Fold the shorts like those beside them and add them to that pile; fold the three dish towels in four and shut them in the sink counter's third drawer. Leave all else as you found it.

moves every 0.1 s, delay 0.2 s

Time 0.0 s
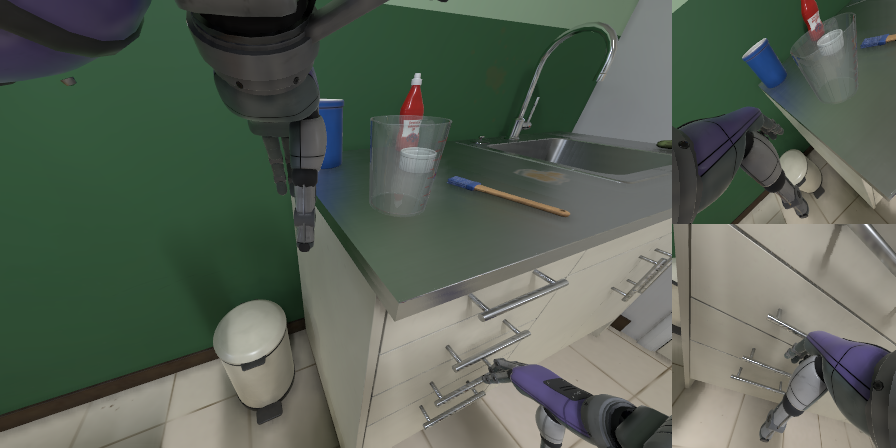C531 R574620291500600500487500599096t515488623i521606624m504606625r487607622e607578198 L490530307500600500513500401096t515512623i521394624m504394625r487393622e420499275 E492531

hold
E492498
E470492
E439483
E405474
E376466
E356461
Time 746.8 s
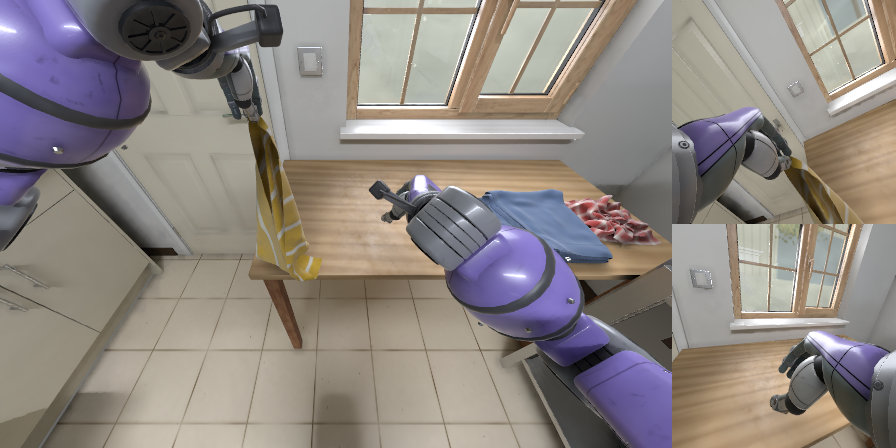C546 R528580337472583549563478574036t515521624i521572626m504572625r487573622e582589269 L467535345500593536515536408000t514456622i520442625m504445625r488449621e406537292 E500546

R497506498500507503500 L502498503501499501500
R499502499500503501500
R500500500 L500500500500500500500
hold
hold
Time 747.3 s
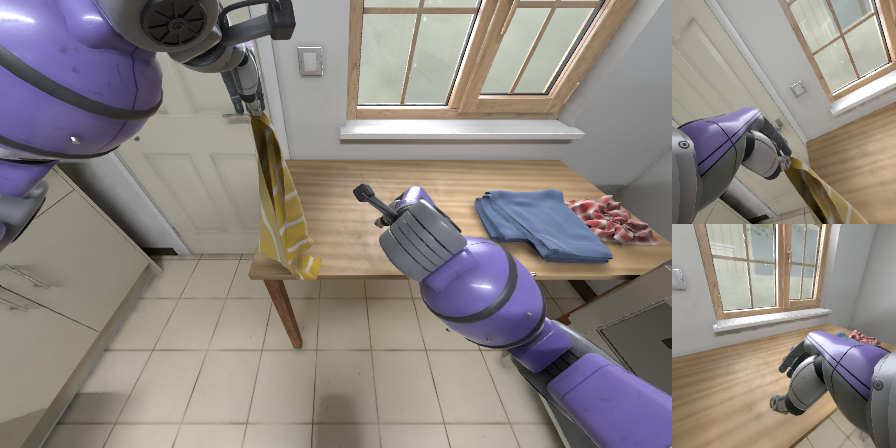C546 R526582336474581553573481565038t515521624i521573626m504573625r487573622e577592269 L467534347499593537517537408000t514456622i520442625m504445625r488449621e408536293 E500546

hold
hold
hold
hold
hold
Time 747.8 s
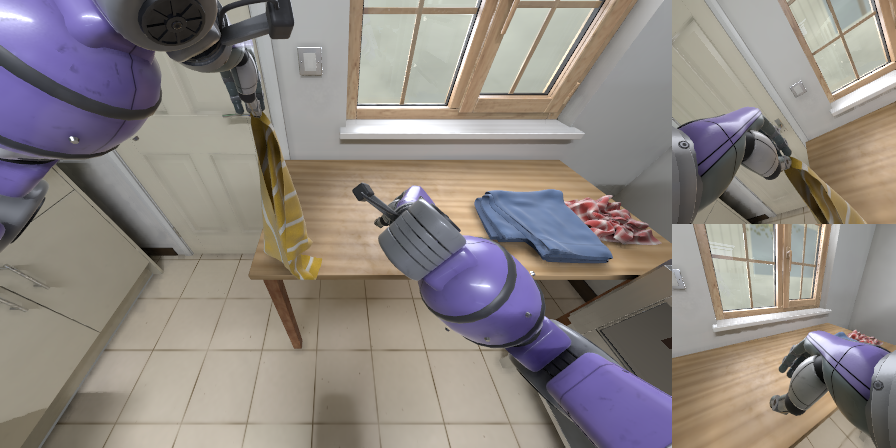C546 R526582336474581553573481566038t515521624i521573626m504573625r487573622e577592269 L467534347499593537517536408000t514456622i520442625m504445625r488449621e408537293 E500546

R498503499500505502500 L501499502500499500500
R496507498501509504500t500499500m500501500r500501500e488505500 L502498504500498500500e502492502
R495509498501511505500e486506500 L503497505500498500500
R495508498501512506500i500501500 L502497505
R494508498500512506500 L502498505500498500500
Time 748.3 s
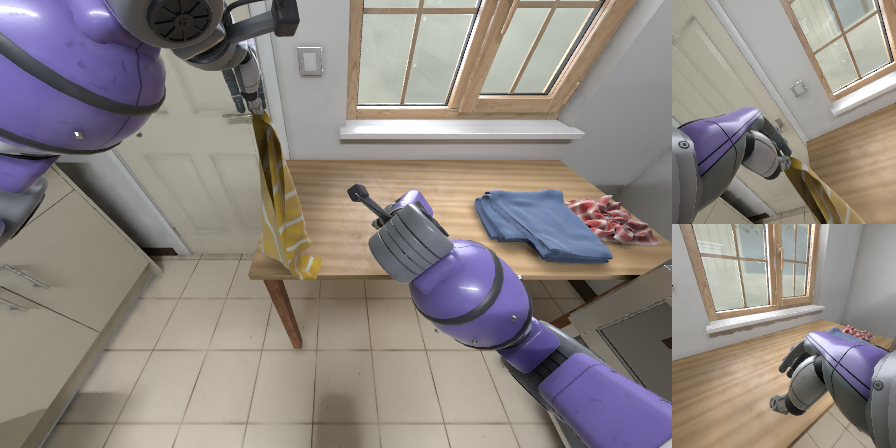C546 R525584336476579556580484557039t515520624i521573626m504574626r487574622e573593269 L468534348499593537518536409000t514456622i520442625m504445625r488449621e408534293 E500546

R494508498500512505500t500499500r500501500e471515490 L502497505
R495509498500512505500e465519484 L503497505501498501500
R495509498501512505500m500501500e466517484 L502497505501498501500
R495509498501512505500e470513486 L502497505500498500500
R494508498501511505500t500499500i500501500e472510488 L502497505500498500500
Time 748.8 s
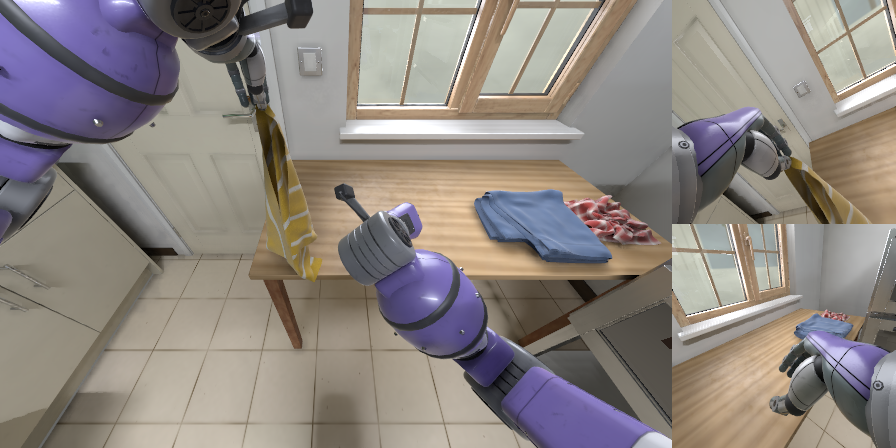C546 R522589335481576562593494536040t515519624i521574626m504575626r487575622e558601264 L469532351496593537522537410000t514456622i520442625m504445625r488449621e411533295 E500546

R494508498501511505500e473507489 L503498505
R494509497501511505500e476506489 L503498504500498500500
R488510495505507504500 L501497503
R481512492509501503500
R477513490510498503500 L500500500
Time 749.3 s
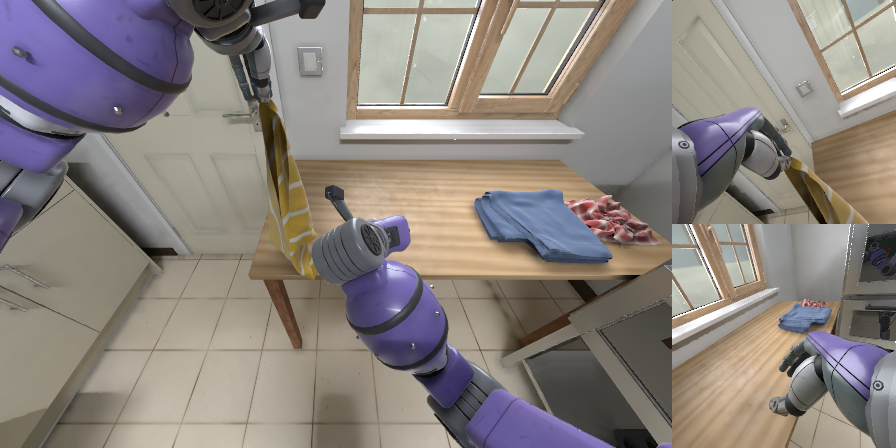C546 R519593334485573567598500521042t515519624i521575626m504575626r487575622e546605258 L470531353495593537524537410000t514456622i520442625m504445625r488449621e414532296 E500546

R477513489511498503500
R477513490511498503500
R477514490511498503500
R477513490511498503500e502504487
R477513490511498502500
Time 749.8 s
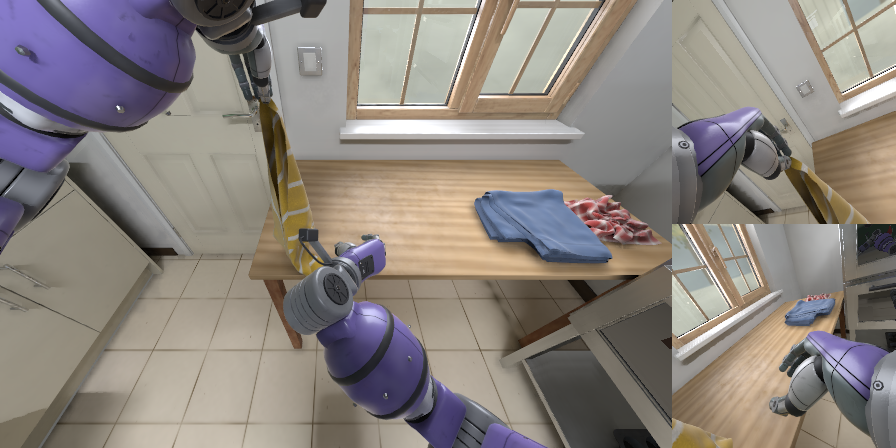C546 R505600328479556580597501524042t515519624i521575626m504575626r487575622e545608247 L470531353495593537524537410000t514456622i520442625m504445625r488449621e414532297 E500546

R477514490511498502500
R476514489510497503500
R477513490510497503500
R478513491510498502500
R487508494507499502500
